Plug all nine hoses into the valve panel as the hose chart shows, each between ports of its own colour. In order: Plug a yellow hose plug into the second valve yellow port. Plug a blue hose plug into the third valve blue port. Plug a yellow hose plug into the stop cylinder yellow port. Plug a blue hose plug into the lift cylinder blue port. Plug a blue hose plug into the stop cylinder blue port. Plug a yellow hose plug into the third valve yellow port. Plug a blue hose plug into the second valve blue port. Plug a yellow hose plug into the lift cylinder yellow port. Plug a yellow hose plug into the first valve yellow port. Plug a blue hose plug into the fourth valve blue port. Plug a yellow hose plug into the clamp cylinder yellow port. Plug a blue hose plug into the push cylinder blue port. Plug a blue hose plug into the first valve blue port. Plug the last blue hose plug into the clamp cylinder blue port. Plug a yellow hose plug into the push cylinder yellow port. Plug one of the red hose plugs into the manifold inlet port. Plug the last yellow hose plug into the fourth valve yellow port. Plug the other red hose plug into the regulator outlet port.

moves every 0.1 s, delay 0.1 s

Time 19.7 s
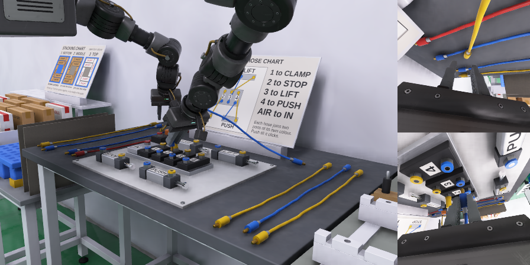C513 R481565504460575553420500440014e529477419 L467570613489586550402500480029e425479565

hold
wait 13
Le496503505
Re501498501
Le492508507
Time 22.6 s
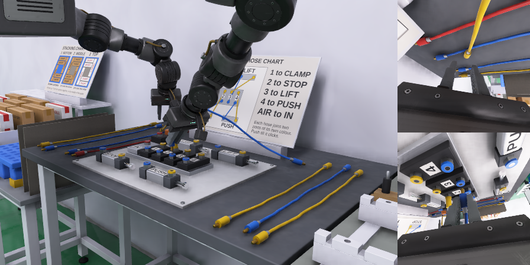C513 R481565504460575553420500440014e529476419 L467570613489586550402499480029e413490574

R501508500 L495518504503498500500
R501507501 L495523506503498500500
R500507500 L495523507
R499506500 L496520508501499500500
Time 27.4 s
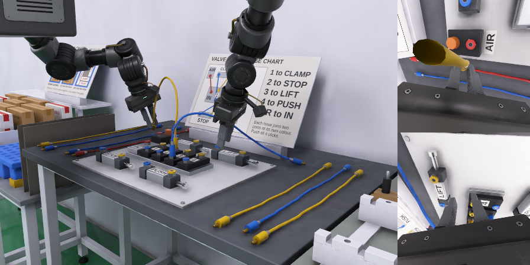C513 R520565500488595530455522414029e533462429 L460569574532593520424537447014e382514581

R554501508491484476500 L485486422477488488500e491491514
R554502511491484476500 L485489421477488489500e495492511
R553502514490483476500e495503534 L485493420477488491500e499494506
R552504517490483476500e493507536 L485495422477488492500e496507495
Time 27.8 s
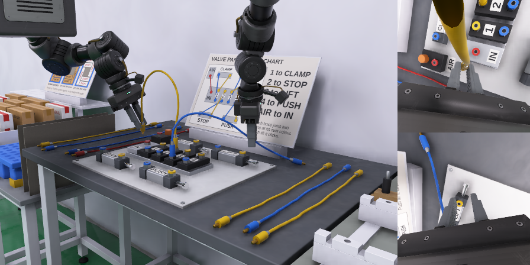C513 R540566504513597519482521404029e533458441 L454564545545589500440530426014e378511586

R551505519490484476500e491512536 L486495421477488493500e491522481
R549506521490485477500e489515537 L487496424478489494500
R544507521490485479500e488518533 L488498431480490495500
R535508518492487482500e488519529 L490501447484492497500
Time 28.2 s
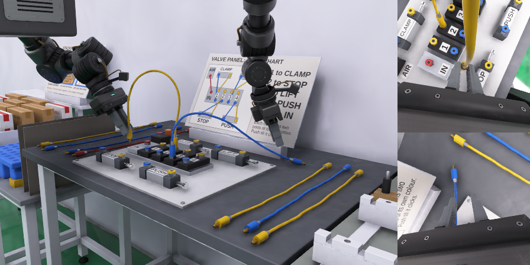C513 R560567511538592511507509401029e530462454 L448562516553583483455511412014e376517581

R525508514494491487500e490517519 L493504465489495498500
R514506508497495492500e494513510 L497504483494497498500
L499503493498499499500
hold
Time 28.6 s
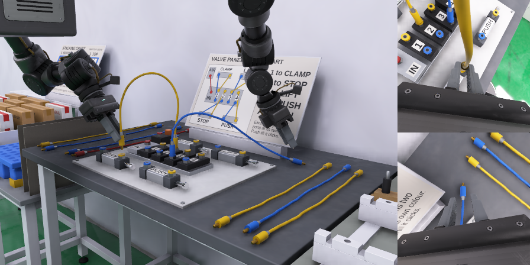C513 R569570515550586509519500402029e526468463 L446564503557579476461500408014e368527572

L500499500
hold
hold
L500500500
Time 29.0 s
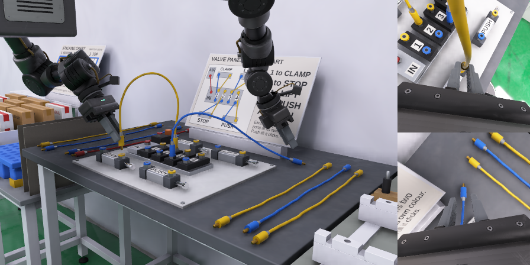C513 R569570515551586510519500402029e526468463 L446564503557579476461500408014e368527571

hold
hold
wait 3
R502505501500501499500 L500504500
R505511502500501497500 L499507500
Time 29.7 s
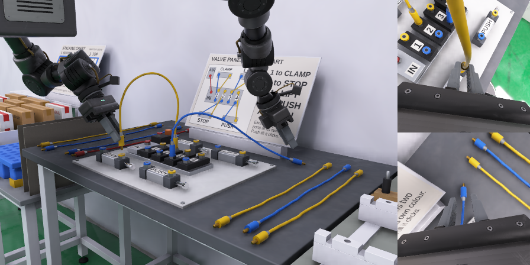C513 R569570515551586510519500402029e526468463 L446564503557579476461500408014e368527571

R507520503501501496500 L499509500
R510526503501501495500 L499507500
R511527503 L500506500
R509523503 L500506500
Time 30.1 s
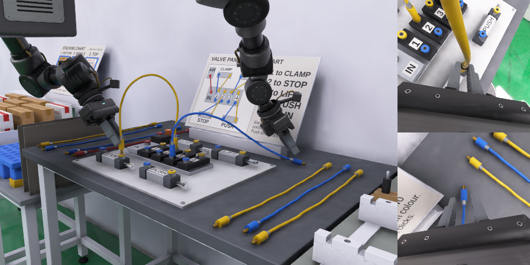C513 R571577516555583509517500402029e523475466 L446567503557579476461500408014e365528571

R507516502501500499500
R504511500
R503506500500500499500
hold
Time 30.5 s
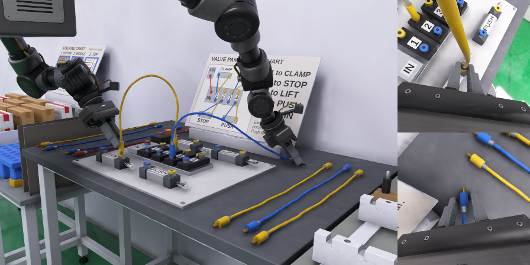C513 R574584517556582510517500401029e520482469 L446568503557578476461500408014e363529570

hold
hold
hold
hold
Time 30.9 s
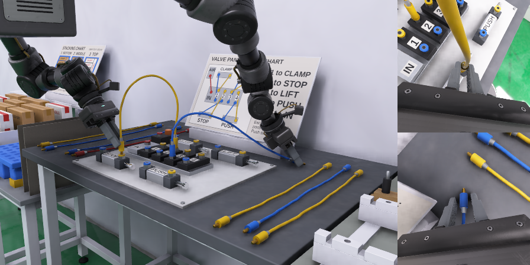C513 R575584517556582509517500401029e519482469 L446568503557578476461500408014e363529570

R500500500500500500470 L500505500
L500509500
L500511500
L500511500
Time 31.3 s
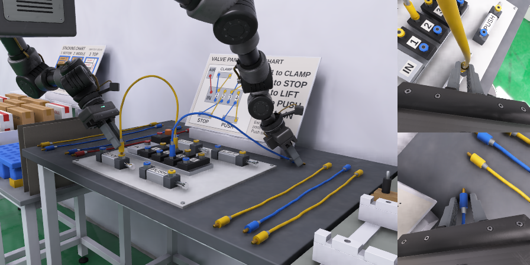C513 R575584517556582510517500401020e519482469 L446569503557578476461500408014e363529570

L500513500
R501500500 L500513500
L500510500
hold
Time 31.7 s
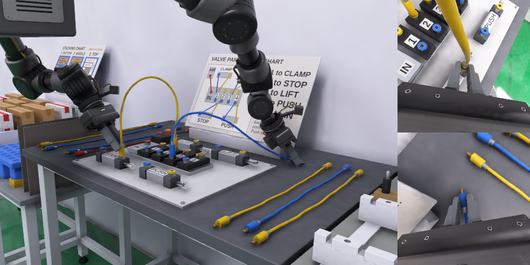C513 R574584517556582510517500401014e519482469 L446570503558578475461500408014e360530570

L499506500
L500503500
L500500500
L500498500
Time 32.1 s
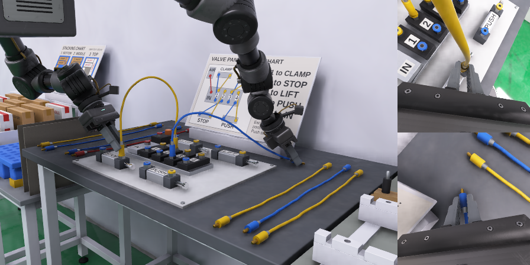C513 R575584517556582510517500401014e519482469 L446570503558578475461500408014e361530570

hold
hold
hold
L500498500500500500515
hold
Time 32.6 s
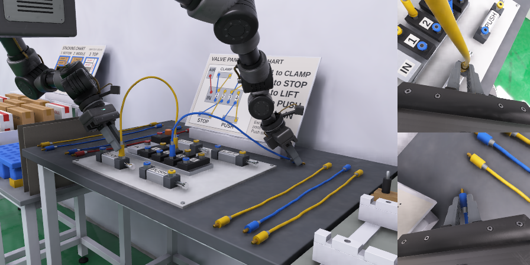C513 R575584517556582509517500401014e519482469 L446570503556579476461500408014e362530569

hold
hold
hold
hold
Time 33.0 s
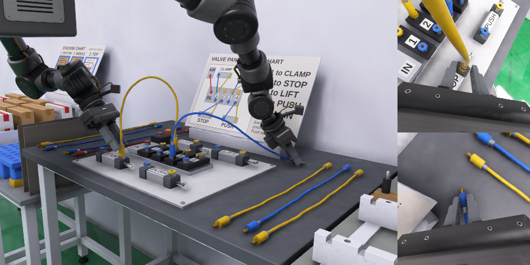C513 R575584517556582509517500401014e519482469 L446570503557579476461500408029e363530570

R499497500 L497498501
R499493500500501501500 L493493503
R495487500501502503500 L485489509498498502500
R488482500503504507500 L476488516496496506500
R480482501504507511500 L468494525494493512500
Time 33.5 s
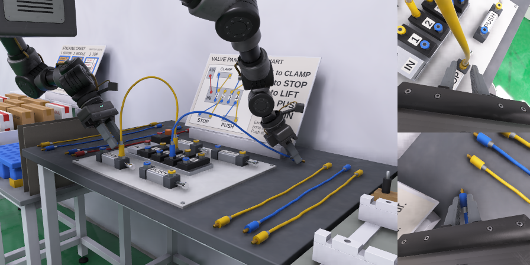C513 R574582517555583509516500401014e520480468 L443568504556579476461499408029e362529571

R474484502506509516500 L463503534493490519500
R467489503507512520500 L460511538493488525500e518462540
R463489503507513523500 L460513539493487528500e522452544
R459489505507515525500 L462511537494487529500e524447544
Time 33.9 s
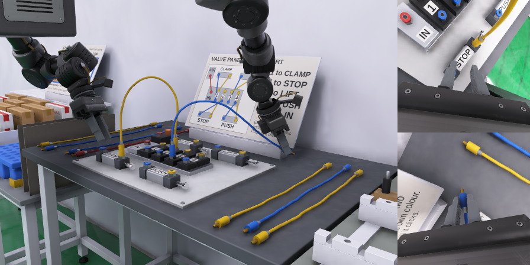C513 R565576518540591511504510401014e525474463 L430567516542587474474484405029e364520583

R456489506508516526500 L462508535494487529500e521449537
R455488507508516526500 L463505533495487529500e518453529
R455488507508516527500 L464503532496487530500e516456524
R455488508508517528500 L465502530497487530500e517459518
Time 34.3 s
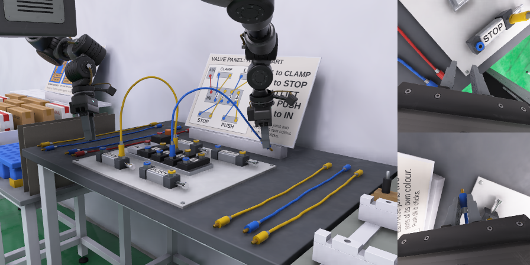C513 R549571520512598515479518404014e527472458 L416571529512595472499472404029e372501597

R454489509507517528500 L466501529497487530500e516462515
R455489509506517528500 L466501528498487530500e516466511
R455489510506516527500 L467500528498487530500e515470508
R457491510506516526500 L466499528498487529500e512477505
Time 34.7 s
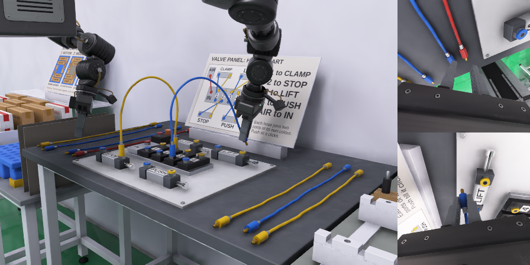C513 R532567524482595526453515413014e528474453 L403572540481593468526474407029e377487603

R460495509506515524500 L466498527499487529500e513482502
R469499507505512519500 L467498525499487528500e513490499
R480503504503507513500 L470499523499488527500e510495497
R489504503502504507500 L475501519499490522500e510499496
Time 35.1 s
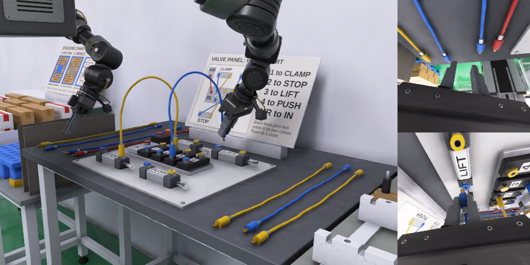C513 R517565527461584538434503425014e527480447 L390571551454580461550487414029e381479604

L482503514500493515500e509500496
L490503508500496509500e508500496
R500499500500500500500
L499500500
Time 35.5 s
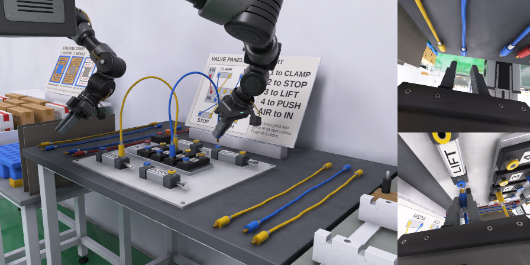C513 R515566528457581541431500427014e526483446 L383572557442567455561499420029e385479603

hold
hold
R499503501 L497505498
R499507501 L493510496
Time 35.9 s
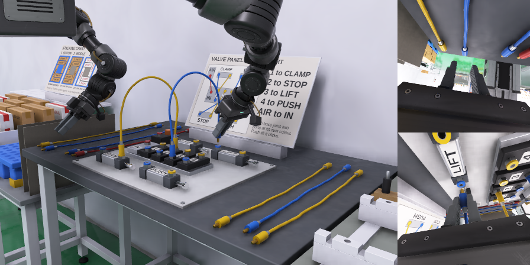C513 R515565528457581541431500427014e526483446 L383572557441567455561500420029e385479603

R499509500 L489518492500499500500
R500507500 L486522490500498500500
R500506500 L486523490
R500506500 L488521491
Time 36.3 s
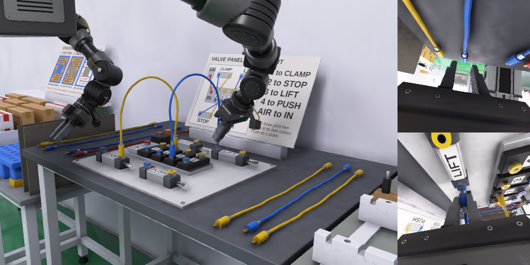C513 R514568528457581541431500427014e526484447 L378579554441567454562500421029e383484602

L492515493
L495510495
L498505498500499500500
L499502500
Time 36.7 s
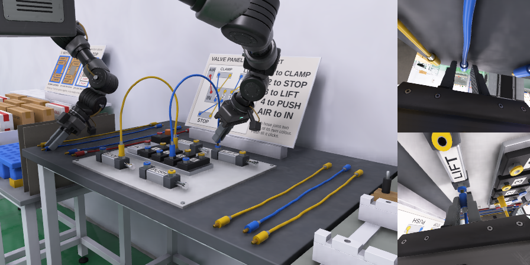C513 R515569528457580541431500427014e525485447 L375584551442567454562500422029e382489600

hold
hold
R499506500 L500501501500500499471
R499509500
R499512500
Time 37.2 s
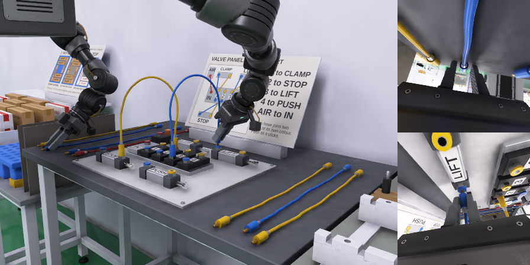C513 R515569528457580541431500427014e525485447 L375584551442567453563500422025e381489600

R499512500 L500501500500500500500
R499513500
R499514500499500500500
hold
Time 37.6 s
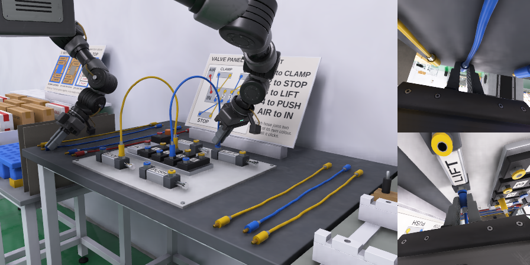C513 R515572528457580541431501427014e524486448 L375584551442567453563500422014e381489600

hold
R499507500
R499503500
R499501500
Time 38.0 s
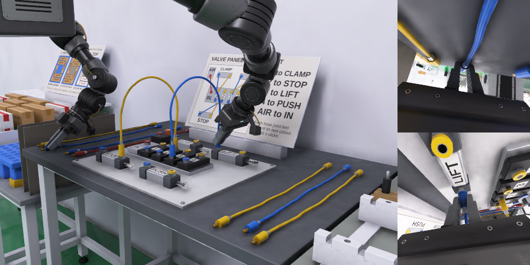C513 R515572528456580541431500427014e524486448 L375584551442567453563500422014e381489600

R499499500
hold
hold
hold
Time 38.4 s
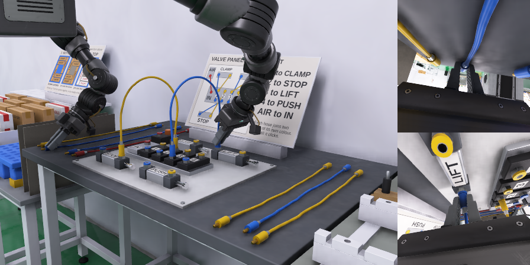C513 R515572528457580541431500427014e525486448 L375584551442567453563500422014e381489600

R499499500500500500515
hold
R500499500
hold
R501499500 L500500500
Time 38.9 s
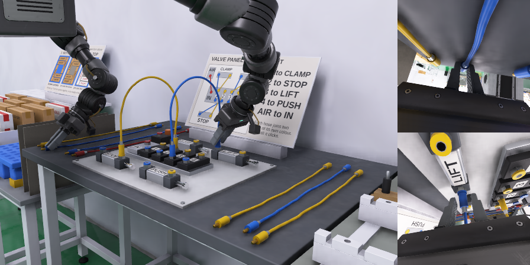C513 R514571528457580541431500427029e525486448 L375584551442567453563500422014e381489600

R503495497 L501496500
R506490493498500500500 L502491499500501498500
R510485483495502501500 L506485498499504494500
R511484474491505501500 L510483495499506490500
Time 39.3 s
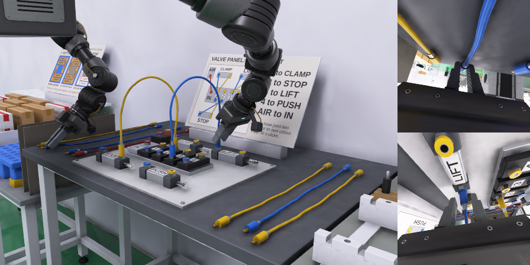C513 R516569527457581540431499427029e525485447 L376582551443568454562499421014e380488601

R511489464485509500500 L515486492498509485500e497483509
R508497457480512500500 L519491490498511481500e498486507
R506503452476514500500 L521495490498512479500e496488506
R505506450474515500500 L522496490498512478500e493491506
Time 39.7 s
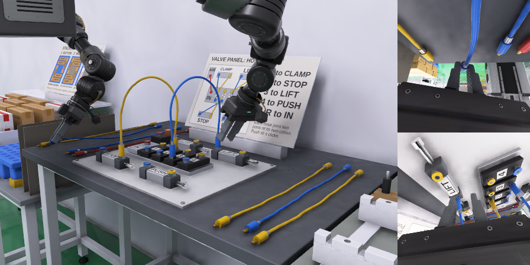C513 R520566512461588528423485439029e528480441 L382578548452578459550485414014e379483604

R504506449473515500500 L522496489497512477500e492492506
R502506448473516500500e502494498 L523495488497513477500
R502505447473517499500e504486500 L523494488498514476500
R501505445473517498500e505482503 L524494487499514475500
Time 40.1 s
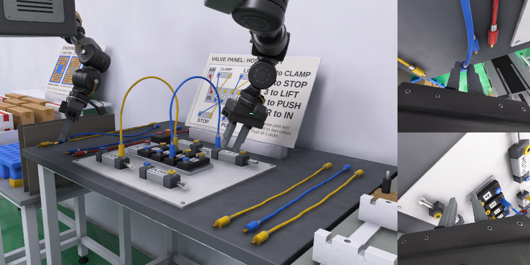C513 R521568493464593504412467465029e529477438 L390576544471588462528470409014e377479606

R500504445473517497500e504480503 L525494486499514474500
R499504444473517496500e503482505 L527493485499515474500
R497503445474517496500e503484507 L527493485499515474500
R497502445474517496500e501490506 L528492484499515474500
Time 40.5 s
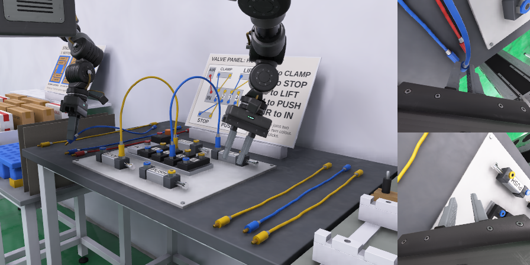C513 R520570472465591479407464498029e531470439 L400573538494593464498464407014e374479608

R496502445474518495500e500498504 L528491483500515474500
R495502444474518495500e499501503 L528490482500515474500
R495501444475517494500e499504500 L529489481501516473500
R495500444475517494500e499508500 L530488480501516473500
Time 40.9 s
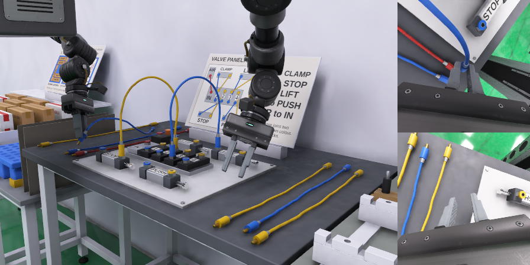C513 R519571450463583458409475531029e531468440 L411570532518591462467469411014e369482608

R494500448476516494500e498509501 L530488480502515474500
R494501453478514494500e498511503 L530488479502515474500
R495502465483510496500e497510503 L529490480502514475500
R497503477489507497500 L525494482502513479500
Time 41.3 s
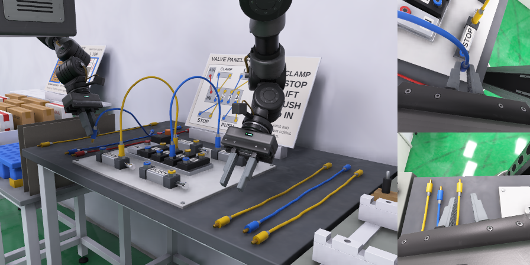C513 R516571431458571443416495554029e531471440 L422565524540582458442487420014e364488606

R499502489 L518500488502509485500
L511503492501506490500
L505503496
hold
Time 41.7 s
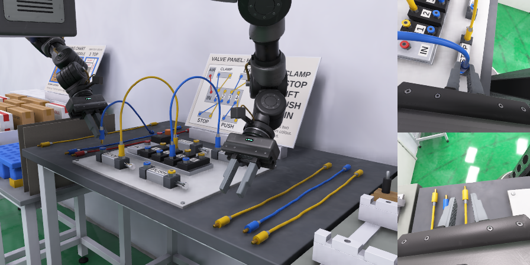C513 R516572427457567440419500558029e530473440 L429565519549574454432501427014e361495603

hold
hold
hold
hold
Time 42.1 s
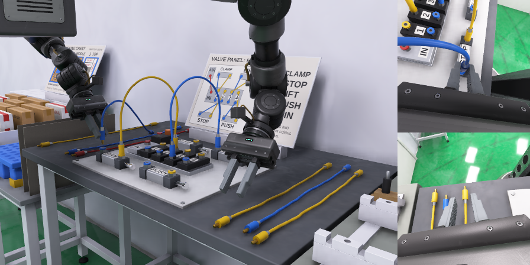C513 R516572427457567440419500558029e530473440 L429565519550574454432501427014e361496603

R498505497 L499504500
R496511495499500500500 L499507500
R493518491 L499508500
R491522488499499500500 L500507501
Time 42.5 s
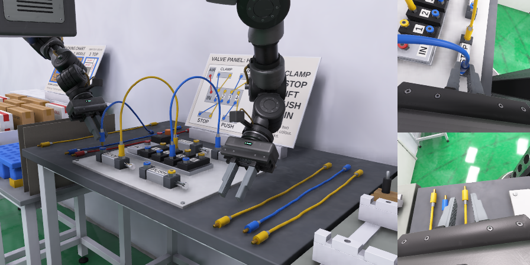C513 R515574426457567439419500558029e530475440 L429567519550574454432501427014e360497603

R491523487500499500500 L500507500
R491521489 L500507500
R494515492
R496510495
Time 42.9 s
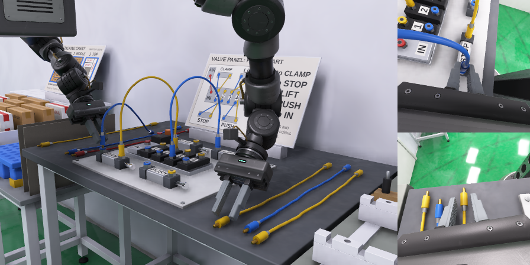C513 R512583421457567439418500557029e528481440 L429569519550573454432501427014e360499602

R498505497
hold
hold
R500500500500500500471 L499505500
L499509500
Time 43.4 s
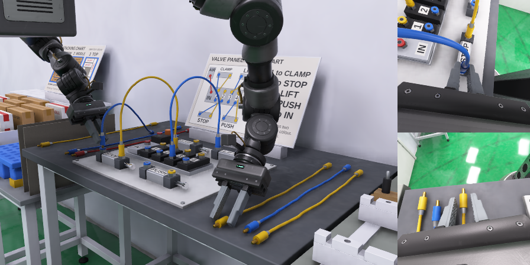C513 R511584420457567439418500557029e527483439 L429569519550573454432501427014e359499602

L500512500
L500511500
L500512500
L500513500
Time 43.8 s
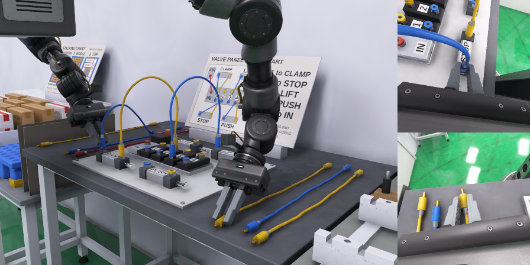C513 R511584420458567439418500557015e527483439 L429571519551573454432501427014e358500601

hold
hold
L500506500
L500503500
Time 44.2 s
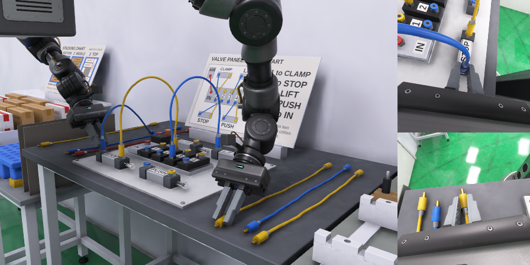C513 R511584420458567439418500557014e527483439 L429572519551572453432501427014e358501601

L500501500
L500499500
L500498500
hold
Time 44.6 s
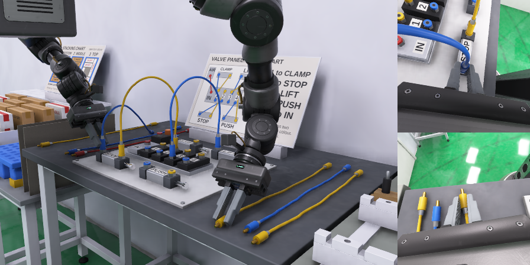C513 R511584420457567439418500557014e527483439 L429572519550573454432501427014e359500601

hold
hold
hold
hold
